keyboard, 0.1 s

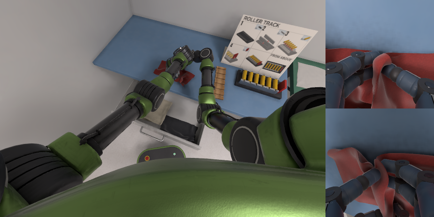R 111 686 645, -40 88 24, 76 47 -45, 0, tips 0 -7 142, 12 9 144, -12 8 144. L 66 707 564, 4 100 0, -88 3 48, 0, tips 0 6 141, 12 -8 144, -12 -9 144. Base. Head -9 66. Camera 1523, 0 91 41, 100 0 0

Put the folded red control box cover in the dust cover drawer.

R> r2 k1 L> r6
